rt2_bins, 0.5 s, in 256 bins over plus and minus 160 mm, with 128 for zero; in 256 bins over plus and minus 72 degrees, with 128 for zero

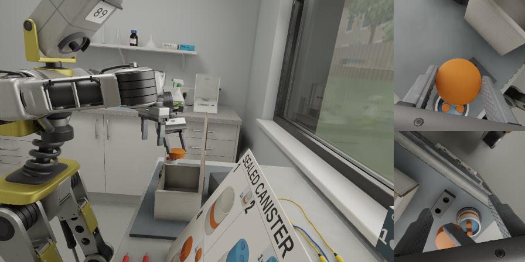R 318 91 151, -1 -5 -100, -78 62 -2, 76. L 404 136 104, 35 -46 -82, -79 -61 0, 58. Base. Camera 497 -713 424, -3 96 -27, 100 5 8

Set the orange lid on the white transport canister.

0 128 127 128 128 128 131 79 126 129 127 128 128 128 139 128 128 128
